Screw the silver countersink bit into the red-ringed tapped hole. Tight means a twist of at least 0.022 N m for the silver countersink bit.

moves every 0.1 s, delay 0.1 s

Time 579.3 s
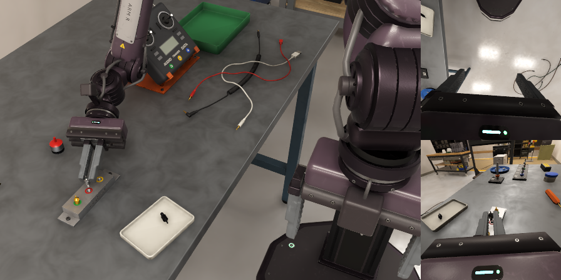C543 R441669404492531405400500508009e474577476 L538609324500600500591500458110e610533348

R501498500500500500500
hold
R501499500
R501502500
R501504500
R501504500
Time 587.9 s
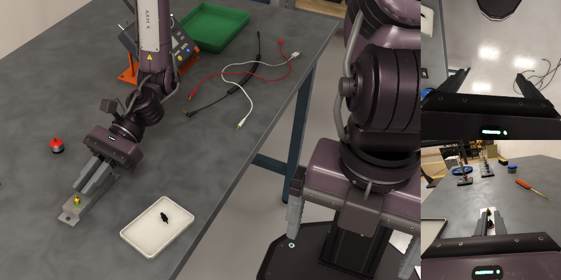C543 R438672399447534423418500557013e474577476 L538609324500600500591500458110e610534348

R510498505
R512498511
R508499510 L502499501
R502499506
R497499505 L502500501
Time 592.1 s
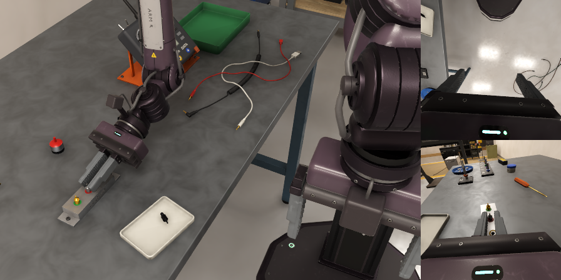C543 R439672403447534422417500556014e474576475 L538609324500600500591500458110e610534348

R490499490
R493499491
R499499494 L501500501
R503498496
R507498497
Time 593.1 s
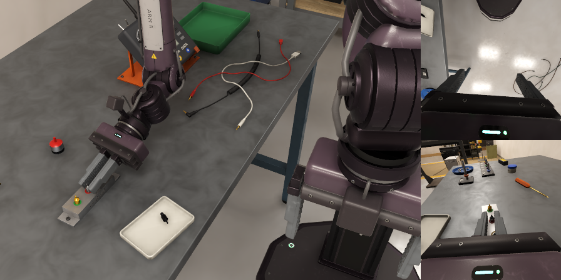C543 R440672402447534423418500557013e474576476 L538609324500600500591500458110e610534347

R495499504
R493500497
R490500490 L501500501
R492499490
R498499493
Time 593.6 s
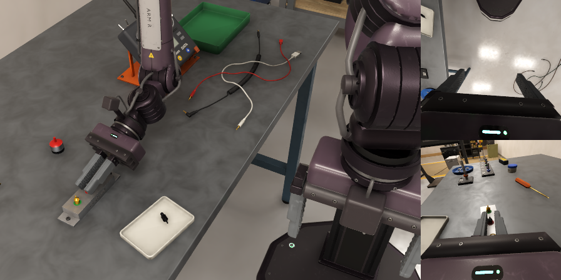C543 R438672400447534422417500556014e474577476 L538609325500600500591500458110e610534348

R503499495
R506499497
R510498505
R512498512
R509499511 L503499501
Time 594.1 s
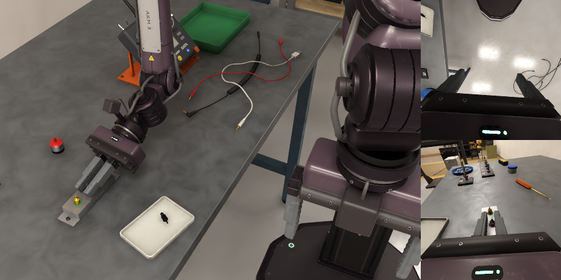C543 R440672401447534423418500557014e474577476 L537609324500600500591500458110e610534347

R503499508
R498499506
R494499503
R492499496
R489499490
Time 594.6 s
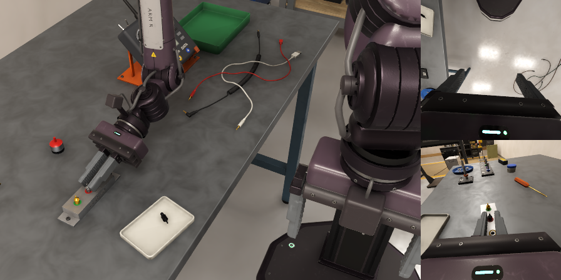C543 R439672402447534422417500556015e474576475 L538609324500600500591500458110e610534348

R492499490 L501500501
R497499492
R502499494
R507498497
R510498505 L503498501
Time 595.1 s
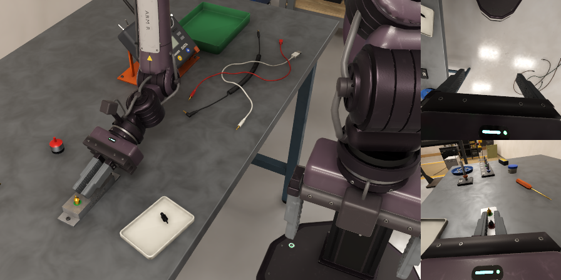C543 R438672399446534423418500557014e474577476 L537609324500600500591500458110e610534347

R512498512 L503498501
R509499512
R503499508
R498499506
R494499503
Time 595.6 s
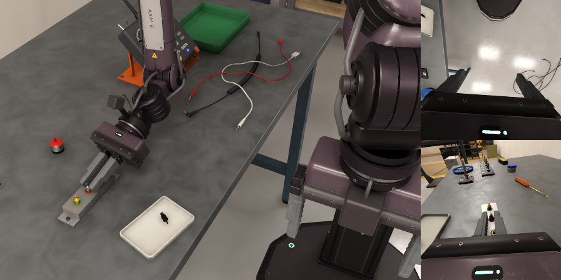C543 R440672403447534423418500557014e474576475 L538609324500600500591500458110e610534347

R492499496
R489499490
R492499490
R497499492 L501500500
R502499494 L501500500
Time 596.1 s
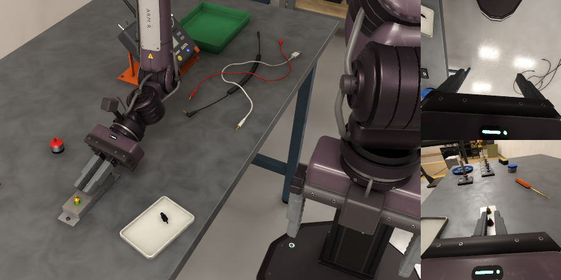C543 R437672400447534422418500557013e474577476 L538609324500600500591500458110e610534348

R507498497
R510498505
R512498512
R509498512
R502498507 L503499501
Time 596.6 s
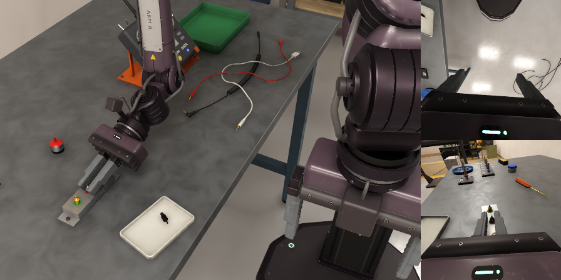C543 R440672402447534423418500557014e474576476 L538609324500600500591500458110e610534347

R497499505
R495500503
R492500496
R489500490 L501500501
R493499490
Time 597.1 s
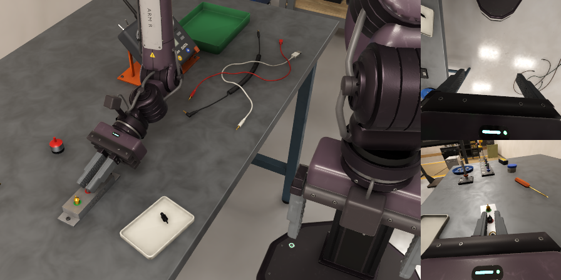C543 R438672401448535422417501556015e474577475 L538609324500600500591500458110e610534348

R498498492
R502499494
R507499498
R510498506
R512498512500500500503
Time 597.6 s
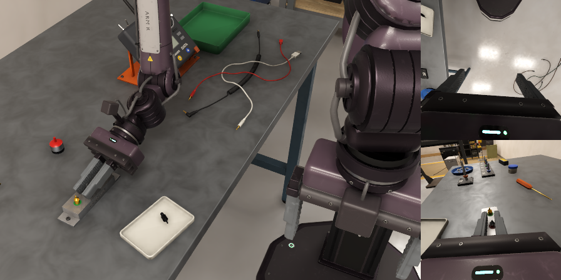C543 R439672400446534423418500557014e474577476 L537609324500600500591500458110e610534347

R508498511
R502498506 L502499501
R499499502500500500503
hold
L501500501
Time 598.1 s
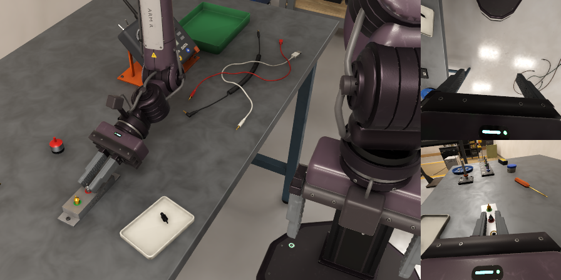C543 R440672402447534423418500557017e474576475 L538609324500600500591500458110e610534348

hold
R502499501
hold
hold
hold
hold
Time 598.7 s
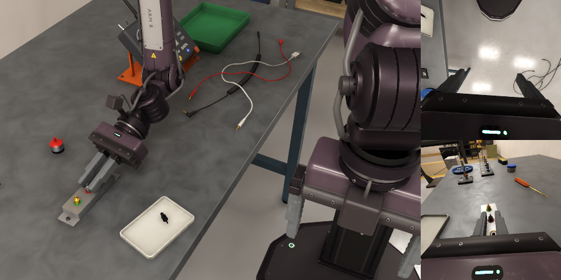C543 R439672402447534423418500557016e474577476 L538609324500600500591500458110e610534347

hold
R502499500
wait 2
R501498500
hold
R501499500500498500500
R502499500500492500500
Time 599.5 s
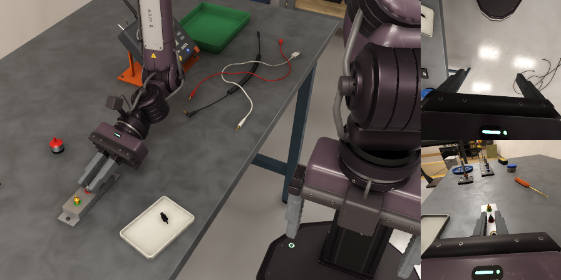C543 R440672402448534422417500556016e474576475 L538609324500600500591500458110e610534347

R502499500500486500500
R502499501500484500500
R502499501500483500500
R502499500500483500500
R502498500500483500500
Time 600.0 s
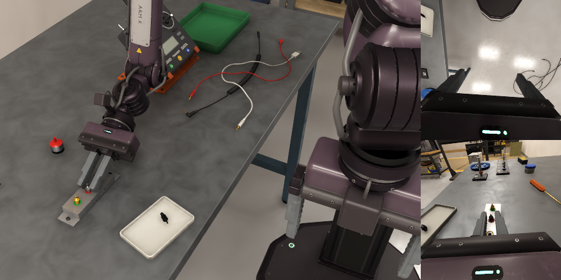C543 R440672402473534410404500529016e474576475 L538609324500600500591500458110e610534347

R502498500500483500500
R502499500500485500500
R502499501500491500500
hold
hold
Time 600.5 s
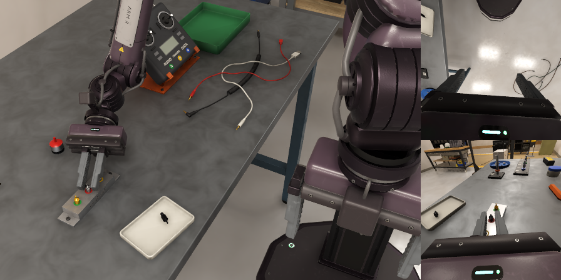C543 R440672402493534406400501508016e474578476 L538609324500600500591500458110e610534347

R501499500500500501484
hold
hold
hold
hold
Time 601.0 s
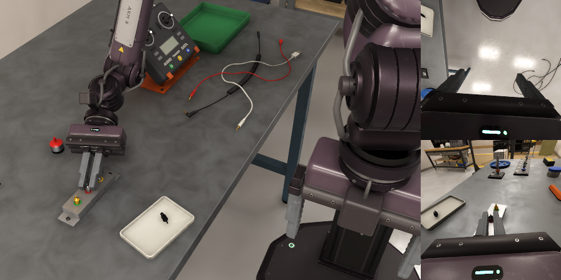C543 R440672402493534406400500508009e474578476 L538609324500600500591500458110e610534347

hold
R501498500500501500500
R501498500500507500500
R501498500499514500500
R501498501499517500500
R501498501500516500500
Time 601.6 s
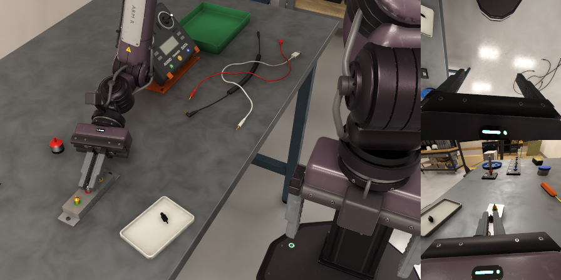C543 R440672402476534409403500526009e474576475 L538609324500600500591500458110e610534347

R501498501500516500500
R501498501500516500500
R501498501500516500500
R501499501499515500510
R501499500499509500507
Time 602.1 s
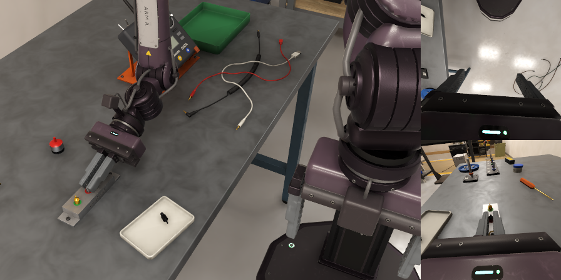C543 R440672402449534421416500554009e474576475 L538609324500600500591500458110e610534347

R501499500500503500500
hold
hold
hold
hold
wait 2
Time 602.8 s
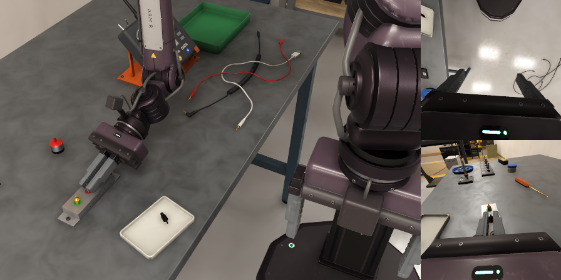C543 R440672402447534423418500557016e474576475 L538609324500600500591500458110e610534348

hold
hold
hold
R500499503500500500497
R497499504
R494498498
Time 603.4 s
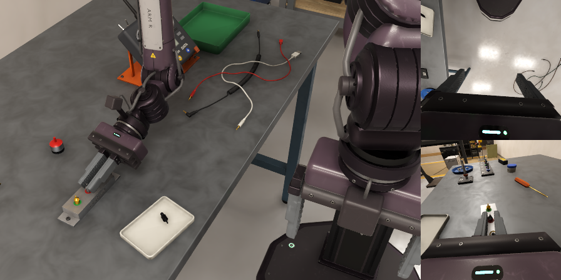C543 R439672402447534422417500556014e474576475 L538609324500600500591500458110e610534347

R491498491
R493498491
R498499493
R504499495
R507499497
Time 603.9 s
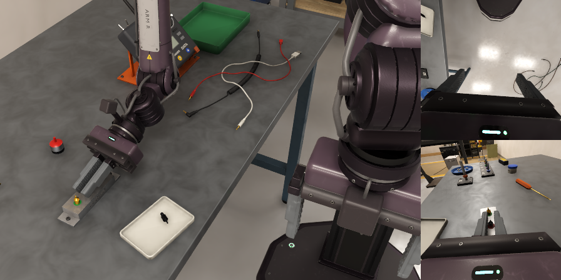C543 R438672399447534423418500557014e474577475 L537609324500600500591500458110e610534348

R510498505
R513498512
R510499512
R504499508
R499499505
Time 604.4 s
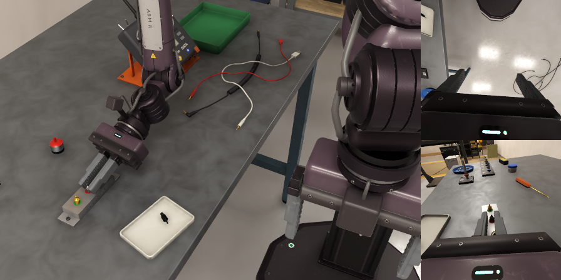C543 R440672402447534422417500556013e474576475 L538609324500600500591500458110e611534347

R495499504 L501500501
R492500496
R490500490
R493499490
R500498494
